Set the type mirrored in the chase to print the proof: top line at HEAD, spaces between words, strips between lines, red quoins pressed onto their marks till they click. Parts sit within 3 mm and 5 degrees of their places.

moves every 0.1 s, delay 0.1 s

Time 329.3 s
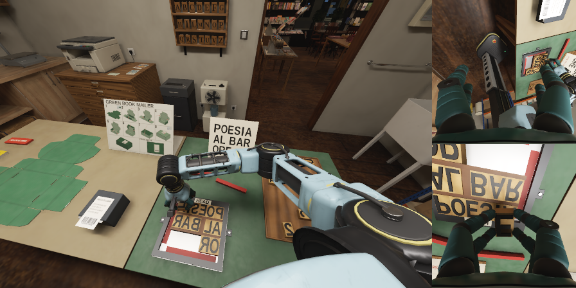C544 R465638309501600500400501501027t518480631i519523631m481522631r481479631e541583317 L379575226536592516528473592112t519566631i519434631m481434631r481566631e396552156

R502500499 B486509484
B473518469
B463525457
B459528453
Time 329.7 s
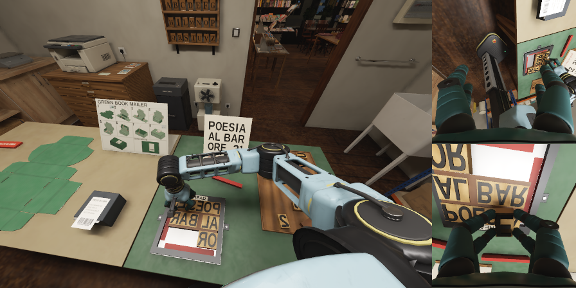C545 R465639308500600500400500501027t518480631i519523631m481522631r481479631e539583318 L379574225536592516528474592112t519566631i519434631m481434631r481566631e398552154

B461526456
B471519468
B486509484
hold
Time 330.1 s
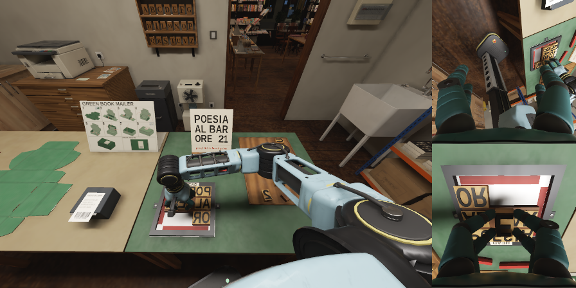C544 R465638311500600501400500501027t518480631i519523631m481522631r481479631e540583322 L379575227536592517528472592112t519566631i519434631m481434631r481566631e397552160

Rt500509498m500485495
hold
hold
hold
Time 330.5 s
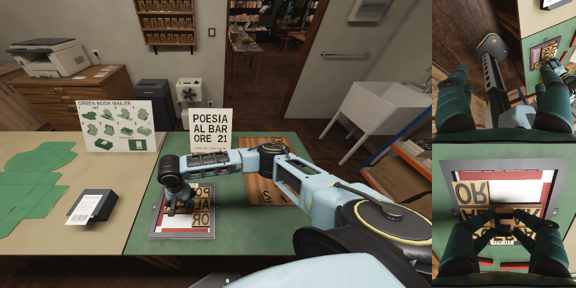C544 R465639309500600500400500501027t518480631i519523631m481522631r481479631e541583316 L379574226536592516528474592112t519566631i519434631m481434631r481566631e396551155

hold
hold
hold
hold
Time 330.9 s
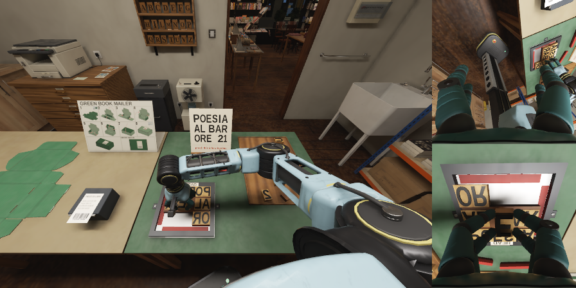C544 R465639309500600500400500501027t518480631i519523631m481522631r481479631e541583318 L379575226536592516528473592112t519566631i519434631m481434631r481566631e397552156

hold
hold
hold
R501504490
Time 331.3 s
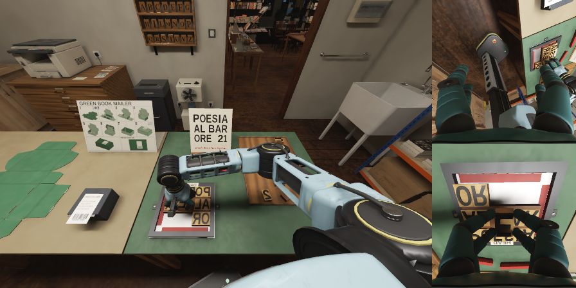C544 R465639309500600500400500501027t518480631i519523631m481522631r481479631e541583317 L379575226536592516528473592112t519566631i519434631m481434631r481566631e397552156

R501510481500499500500
R500520470
R500526468
R500527474
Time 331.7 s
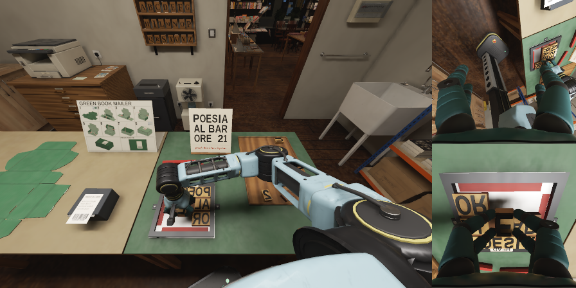C544 R465643303500600500400500500027t518480631i519523631m481522631r481479631e540585316 L379574226536592516528473592112t519566631i519434631m481434631r481566631e396552156

R501524486
R501521495
R502518499
R502514503
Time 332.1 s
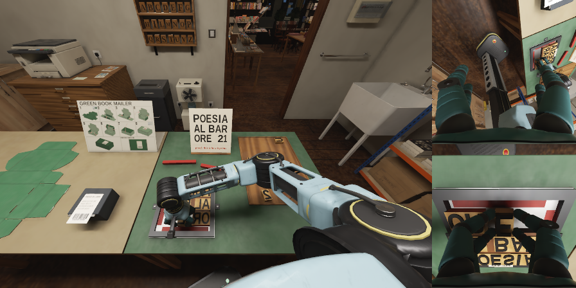C544 R464651298501600500400501500027t518480631i519523631m481522631r481479631e539589314 L379575226536592516528473592112t519566631i519434631m481434631r481566631e397552156

R501509505500500501500t500507498i500488496m500489496r500511497
R501504505t500502499i500496499m500496499r500504499
Rt500499500i500501500m500501500r500499500
Rt500497500i500503500m500503500r500497500
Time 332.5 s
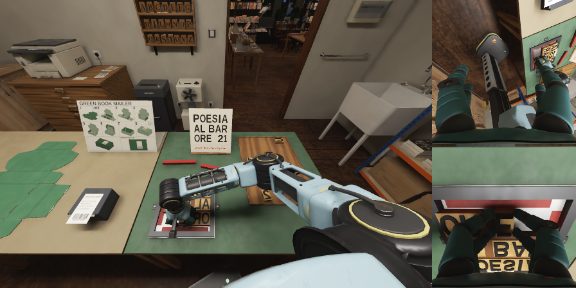C544 R464654300500600500400500500028t518479631i519523631m481522631r481478631e539590313 L379575226536592516528473592112t519566631i519434631m481434631r481566631e396552156

Ri500503500m500503500r500497500
Rt500498500
R501499500500500498500t500496500i500502500m500502500r500498500
R499498500500501490500t500497500i500501500
R497496500500501481500t500495500i500503500m500504500r500496500
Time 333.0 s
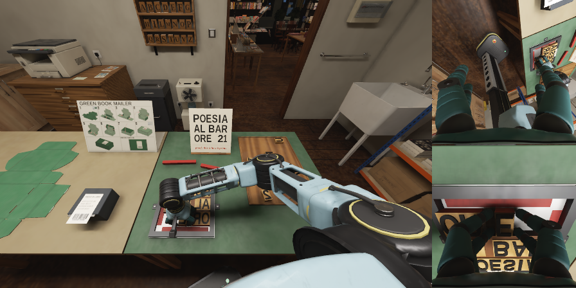C544 R464654300501600500400501500036t518474631i519526631m481526631r481474631e539590313 L379575226536592516528473592112t519566631i519434631m481434631r481566631e396552156

R497494500500501475500i500503500
R499492499500500475500
R505493499501500482500
R511496498r500499500
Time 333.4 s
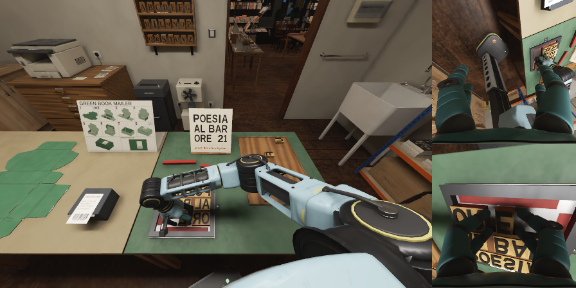C544 R464652300527596499404527501042t518471631i519529631m481529631r481471631e526588310 L379575226536592516528473592112t519566631i519434631m481434631r481566631e397552156

R517499499
R518500500
R515500500
R511500500
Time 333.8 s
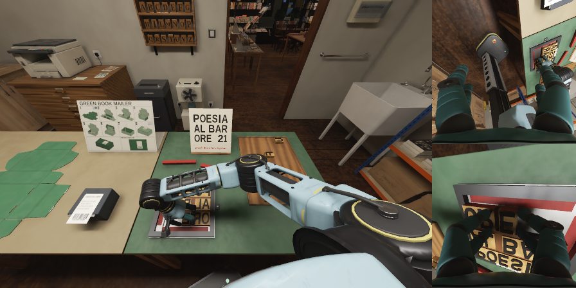C544 R469652300532595500405532501043t518470631i519529631m481529631r481471631e526588310 L379574226536592516528473592112t519566631i519434631m481434631r481566631e396552156

R506500499
hold
hold
hold
hold
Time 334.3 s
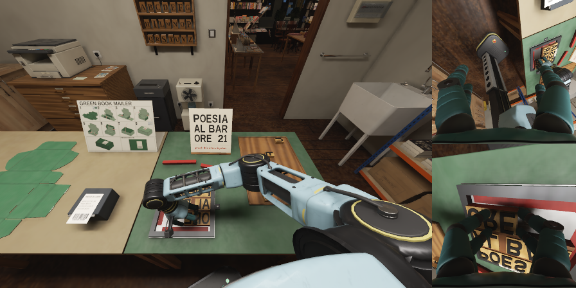C544 R471652300532595500405532501043t518470631i519530631m481529631r481471631e528588311 L379575226536592516528473592112t519566631i519434631m481434631r481566631e397552156

hold
R502499500
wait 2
R502500500
Rm500500501
hold
Ri500499500
R500500499m500499500
R498499499
R497494499500500503500
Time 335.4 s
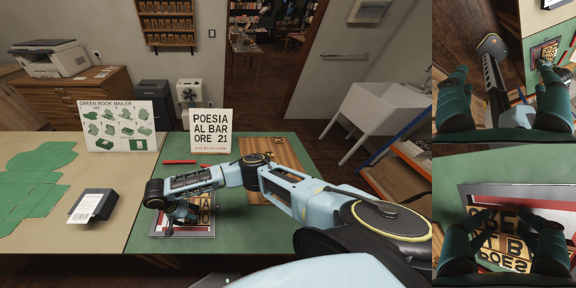C544 R471652300532595500405532501043t518470631i519530631m481531632r481471631e528588311 L379575226536592516528473592112t519566631i519434631m481434631r481566631e397552156

R497484500500500508500
R504479501500501512500e523492513
R515480503500503513500
R535485508501509513500
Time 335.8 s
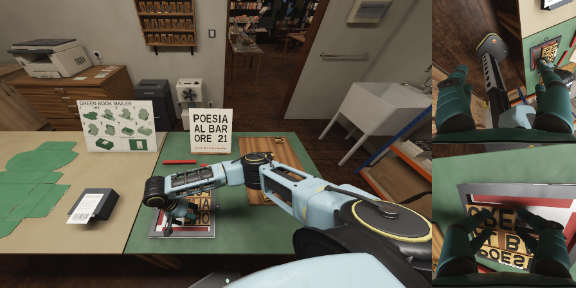C544 R470648300526597500403526501043t518470631i519530631m481530632r481471631e531587313 L379575226536592516528473592112t519566631i519434631m481434631r481566631e397552156

R559489513502515515500
R578492517502520515500
R589495519501523514500
R592497519501524510500
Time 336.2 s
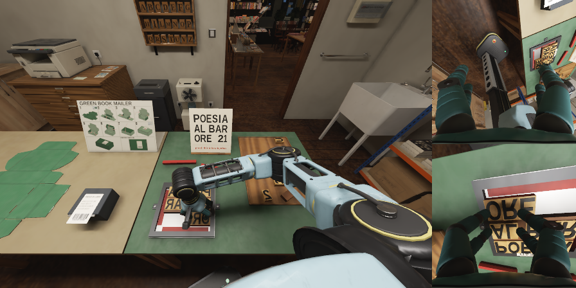C544 R485644304508600500401508515043t518470631i519529631m481530632r481471631e556585316 L379575226536592516528473592112t519566631i519434631m481434631r481566631e397552156

R592499519500524505500
R591500519500524501500
R590500520500524499500
R590500520500524499500
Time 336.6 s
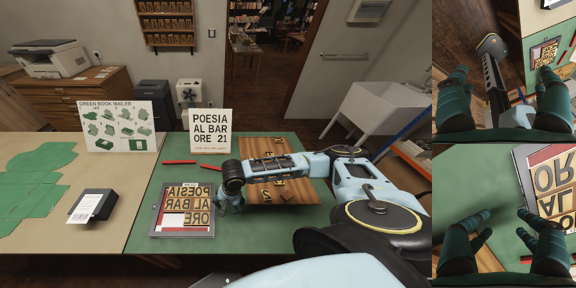C544 R513643310499600500409499541043t518470631i519529631m481530632r481471631e589575307 L379574226536592516528473592112t519566631i519434631m481434631r481566631e396552156

R590500520500524499500
R590500520500524499500
R590502520500524499500
R588504520500524499500e519459460
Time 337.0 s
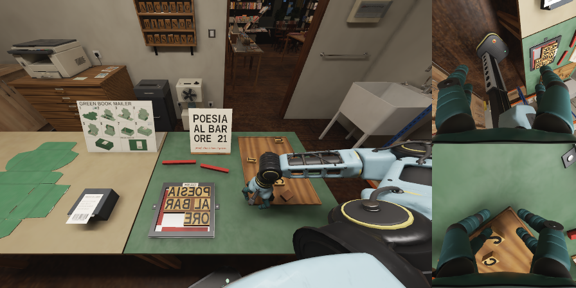C544 R543644317499600500423499564043t518470631i519529631m481530632r481471631e608557292 L379574226536592516528473592112t519566631i519434631m481434631r481566631e396552156

R585506520500523499500
R573507517500520500500
R555506512500514500500
R534505507500509499500
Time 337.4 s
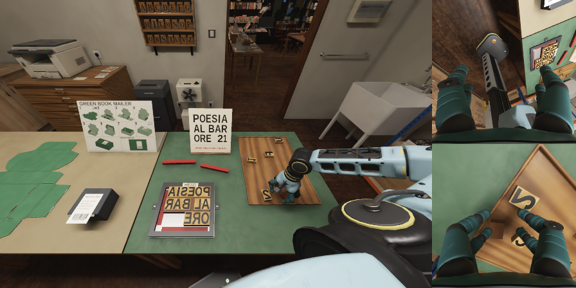C544 R571645323499600500443500582043t518470631i519529631m481530632r481471631e613544280 L379574226536592516528473592112t519566631i519434631m481434631r481566631e396552156

R517502503
R506501501
hold
hold
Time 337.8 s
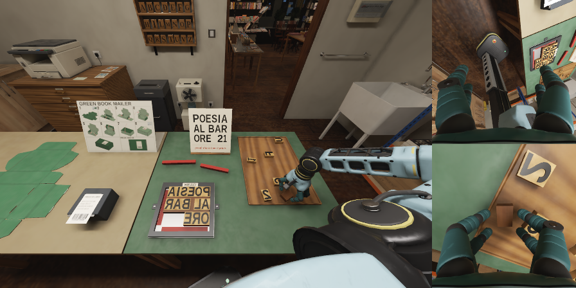C544 R580647325500600500449500586043t518470631i519529631m481530632r481471631e614542278 L379574226536592516528473592112t519566631i519434631m481434631r481566631e396552156

hold
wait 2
R499500500
R498500500
hold
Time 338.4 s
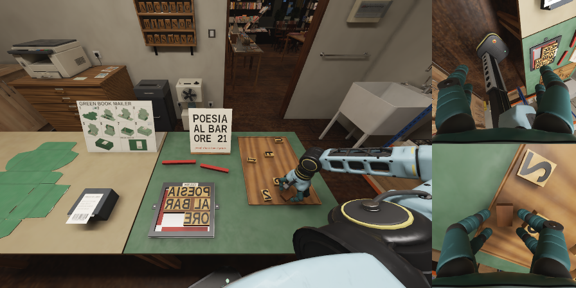C544 R579647325500600500449500586043t518470631i519529631m481530632r481471631e614543278 L379574226536592516528473592112t519566631i519434631m481434631r481566631e396552156

hold
hold
hold
R501508500
R502517500
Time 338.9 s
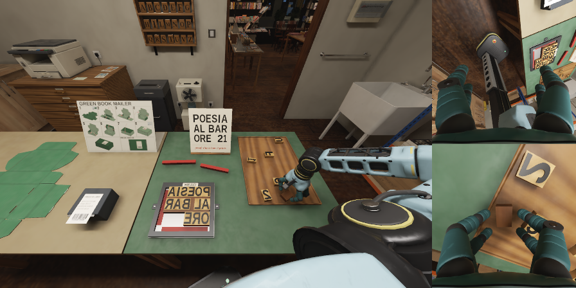C544 R579647325500600500449500586043t518470631i519529631m481530632r481471631e614543278 L379574226536592516528473592112t519566631i519434631m481434631r481566631e396552156

R501521500
R501519500t500505500i500495500m500494500r500505500
R501514500
R500509499t500505500i500495500m500494500
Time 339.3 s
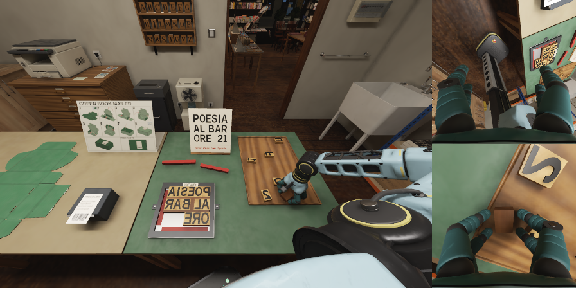C544 R579653326500600500449500586038t518473631i519527631m481528632r481472631e613546281 L379574226536592516528473592112t519566631i519434631m481434631r481566631e396552156

R500505499t500506500i500495500m500494500r500505500
Rt500506500i500495500m500494500r500505500
Rt500501500i500499500m500498499r500501500
Rt500504498i500493498m500493497r500505498
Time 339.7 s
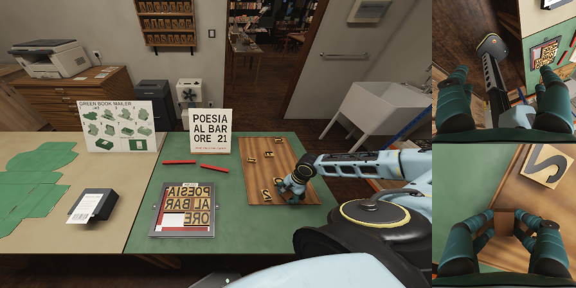C544 R579655326500600500449500586031t518477632i519524632m481523632r481476631e613547282 L379574226536592516528473592112t519566631i519434631m481434631r481566631e396552157

Rt500508497i500487496m500487495r500511496
Rt500511496i500484494m500483494r500515495
R500497500t500510497i500485495m500485495
R500491499
R501483499
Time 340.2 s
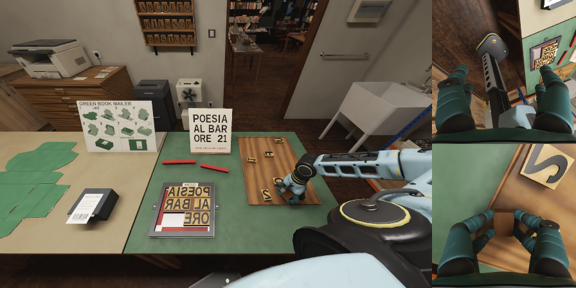C544 R579655326500600500449500586029t518478631i519523631m481522631r481477630e613547282 L379574226536592516528473592112t519566631i519434631m481434631r481566631e396552156

R501476499
R495475498500499501500
R486480497500497501500
R467485493500492500500
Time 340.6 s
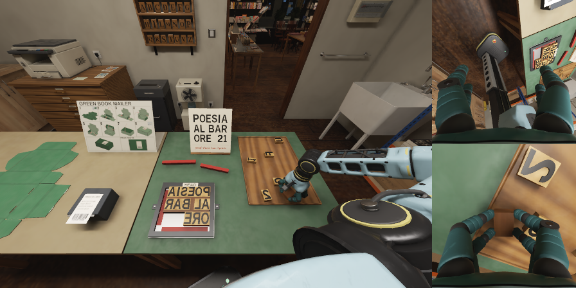C544 R579648325500600500449500586029t518478631i519523631m481522631r481477630e613543279 L379574226536592516528473592112t519566631i519434631m481434631r481566631e396552156

R445489488500487500500
R426492483500482500500
R415495481500480500500
R412498480500479500500
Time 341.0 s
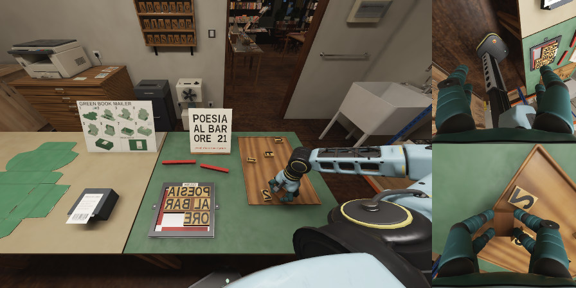C544 R564644322500600500439500579029t518478631i519523631m481522631r481477630e613546282 L379574226535592516528473592112t519566631i519434631m481434631r481566631e396552156

R412499480500479501500
R412499480500479501500e459554548
R413499480500479501500
R412499480500479501500
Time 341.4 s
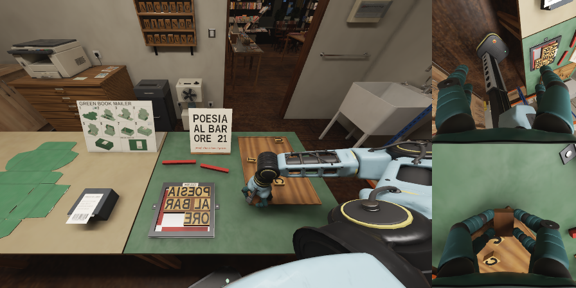C544 R535644316500600500422500562029t518478631i519523631m481522631r481477630e604563297 L379574226535592516528473592112t519566631i519434631m481434631r481566631e396552156

R413499480500479501500
R412499479500479501500
R412499479501479501500e414533527
R412500479501479501500e411525520
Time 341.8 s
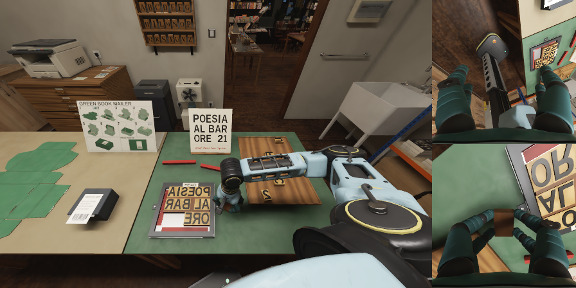C544 R506644310500600499409501542029t518478631i519523631m481522631r481477630e582579311 L379575226535592516528473592112t519566631i519434631m481434631r481566631e396552156

R413501479501479501500e410517512
R415504479500479501500
R418506480500480501500
R430507482500483502500
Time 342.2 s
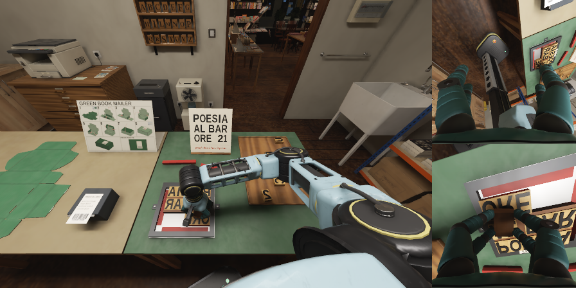C544 R477644303501600500402501519029t518478631i519523631m481522631r481477630e552587316 L379574226535592516528473592112t519566631i519434631m481434631r481566631e396552156

R448506487500487502500
R468505492500492502500
hold
hold
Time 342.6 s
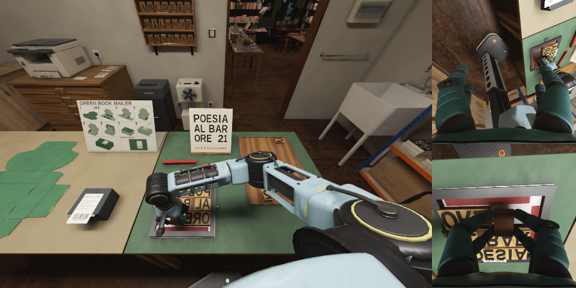C544 R457646299501600500400501502029t518478631i519523631m481522631r481477630e532588313 L379575226536592516528473592112t519566631i519434631m481434631r481566631e397552156

hold
hold
R501500499501500501500
hold
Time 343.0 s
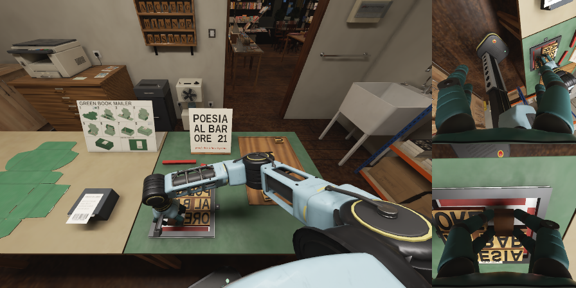C544 R455647298500600500400500501029t518478631i519523631m481522631r481477630e531588312 L379574226536592516528473592112t519566631i519434631m481434631r481566631e396552156

hold
hold
R502499500
hold
R502499500
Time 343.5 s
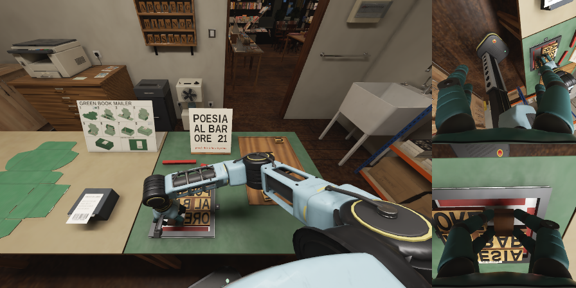C544 R455647298499600500400499501029t518478631i519523631m481522631r481477630e531588312 L379574226536592516528473592112t519566631i519434631m481434631r481566631e397552156

R503499500
hold
hold
hold
R501499500
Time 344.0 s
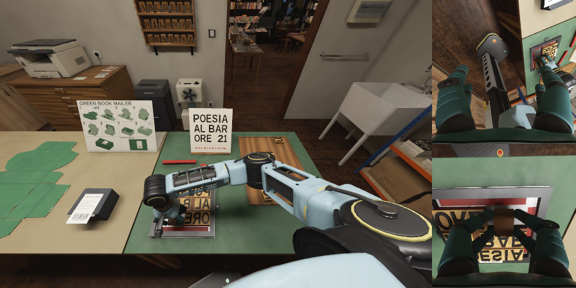C544 R456647298499600500400499501029t518478631i519523631m481522631r481477630e532588312 L379574226536592516528473592112t519566631i519434631m481434631r481566631e397552156

hold
R501500500
R501506499500499499500
R501513499
R501517499
R501517500500499500500
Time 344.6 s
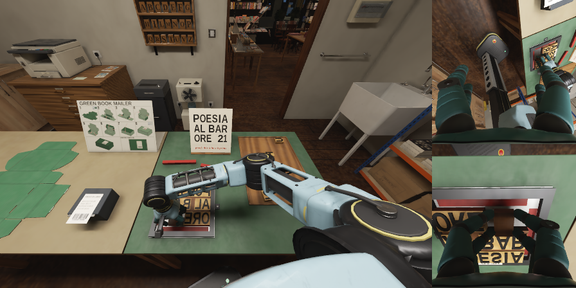C544 R456649298501600500400501500029t518478631i519523631m481522631r481477630e531588312 L379574226536592516528473592112t519566631i519434631m481434631r481566631e397552156

R501514502
R501510505t500507498i500488496m500488497r500512497
R501505505t500503499i500495499m500496499r500505499
R501502503t500499500i500501500m500501500r500499500
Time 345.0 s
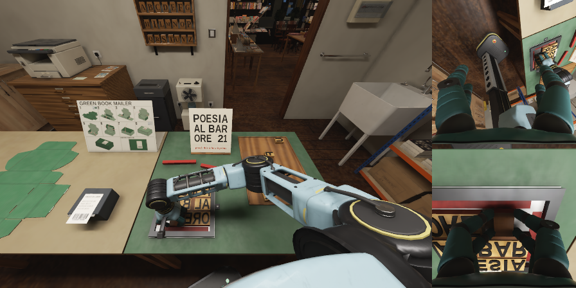C544 R456654299501600500400501500029t518478631i519523631m481522631r481477630e531590311 L379574226536592516528473592112t519566631i519434631m481434631r481566631e397552156

Rt500498500i500502500m500502500r500498500
hold
hold
R501499500500500499500t500498500i500502500m500502500r500498500
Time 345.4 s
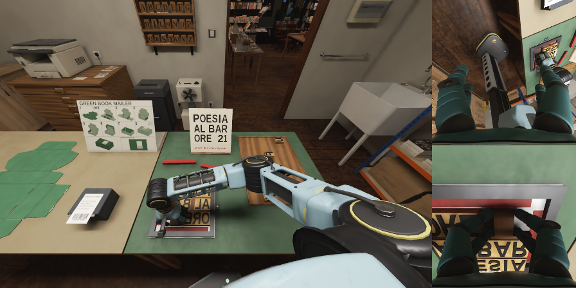C544 R456654300500600500400500500033t518475631i519525631m481524631r481475631e531590311 L379574226536592516528473592112t519566631i519434631m481434631r481566631e397552156

R500498500500501490500
R498496500500501480500t500496500i500504500m500505500r500496500
R497494500500501473500t500495500i500505500m500505500r500496500
R498492499500500472500
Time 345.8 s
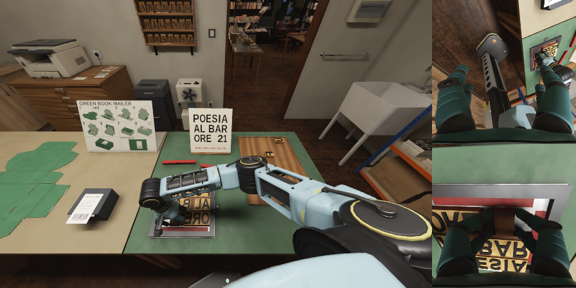C544 R455654300513599500401513500039t518472631i519527631m481527631r481472631e525589309 L379574226535592516528473592112t519566631i519434631m481434631r481566631e396552156

R504493498501500479500
R512495499r500498500
R518498499m500501500
R520499500500500499500
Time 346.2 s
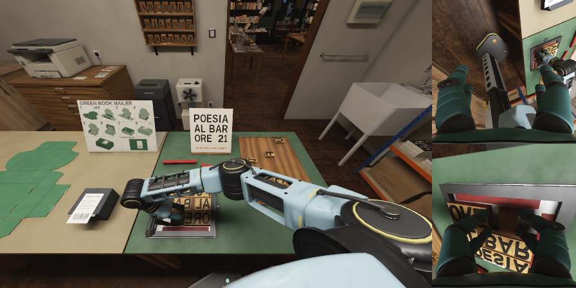C544 R458652300535594500406535500045t518469631i519531631m481530631r481470631e514586304 L380575226536592516528473592112t519566631i519434631m481434631r481566631e397552156

R517500500
R512500500
hold
hold
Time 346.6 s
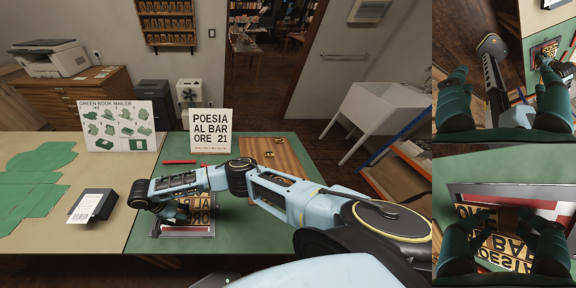C544 R462652300536593500407536500045t518469631i519531631m481531631r481469631e517587306 L379574226536592516528473592112t519566631i519434631m481434631r481566631e396552156

hold
hold
R500499499
R497497499500500501500
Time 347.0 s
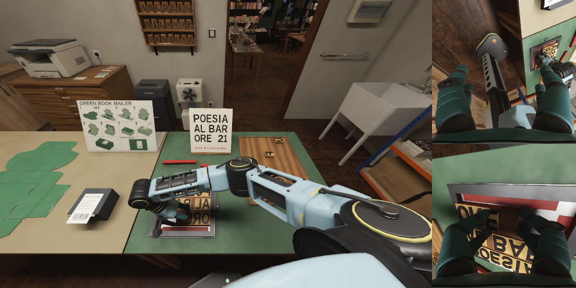C544 R462652300536593500407536500046t518469631i519531631m481531631r481469631e518587306 L379574226536592516528473592112t519566631i519434631m481434631r481566631e397552156

R496489499500500506500e505494507
R499481500500500512500i500499500m500499500r500501500
R510479503500500514500t500504500i500494499m500494499r500506500
R524482506500499514500t500500501i500499500m500499500r500500501
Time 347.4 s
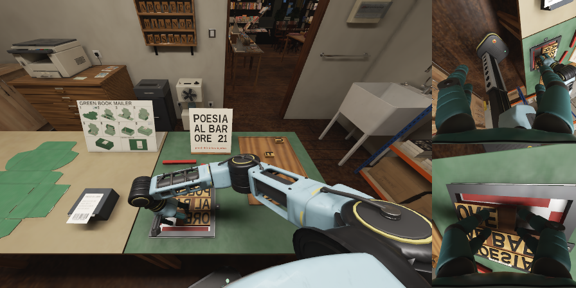C544 R461648300528596500404528500045t518469631i519531631m481531631r481469631e520586308 L380574226536592516528473592112t519566631i519434631m481434631r481566631e397552156

R548486513499498516500t500504499i500494499m500494499r500506499
R569489518499497517500t500499500i500501500m500501500r500499500
R585492521499497516500t501500500
R591495522499497513500t500499501i500502501
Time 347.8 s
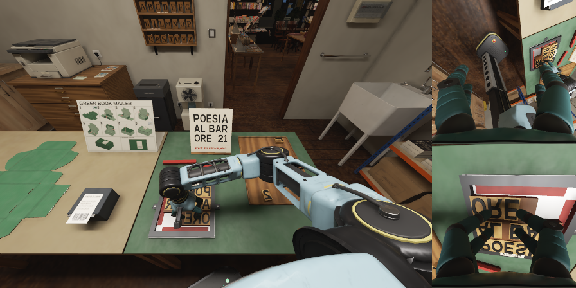C544 R476644304510600501400510498040t518472631i519527630m481527630r481473631e542585316 L380574226536592516528473592112t519566631i519434631m481434631r481566631e397552156

R592498522499497508500
R591500523499496504500e595466478
R590500523499496500500e584460471
R590500524500496499500
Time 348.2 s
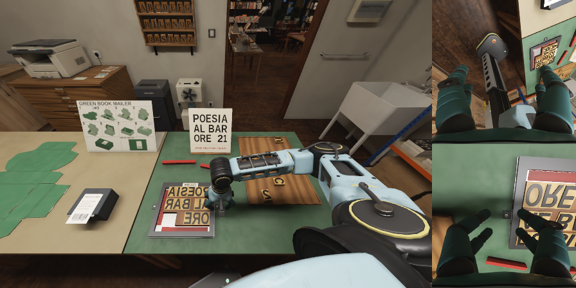C544 R505643312499600500400499494042t519471631i519529631m481529631r481471631e577579313 L379574226536592516528473592112t519566631i519434631m481434631r481566631e396552156

R591502523500497499500
R591504523500497499500
R588506522500497499500
R581507521500497499500
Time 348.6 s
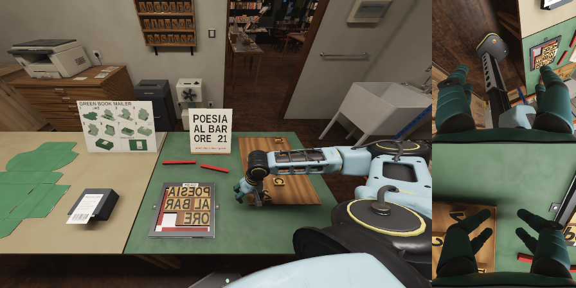C544 R534644320499600500401499490042t519471631i519529631m481529631r481471631e601564300 L379575226536592516528473592112t519566631i519434631m481434631r481566631e396552156

R564506517500497499500
R545505512
R525503507
hold
